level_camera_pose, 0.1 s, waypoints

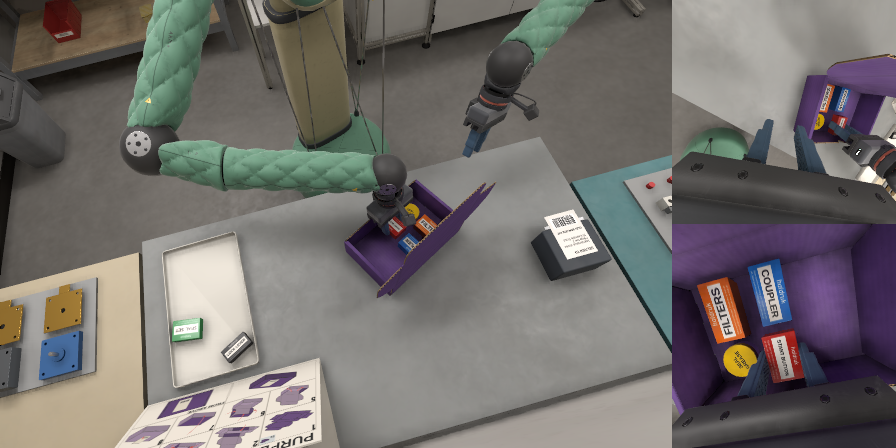R 75 904 400, 11 99 -13, -75 0 -66, 39. L 273 792 547, -18 92 -35, -70 -37 -62, 30. Base. Camera 1802, -7 91 41, 100 8 0
R519726350511599487425500434039 L568698387482592465430463438030 B500500500

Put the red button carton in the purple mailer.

R519731350511598487425500434029 L568698387483592465430463438030
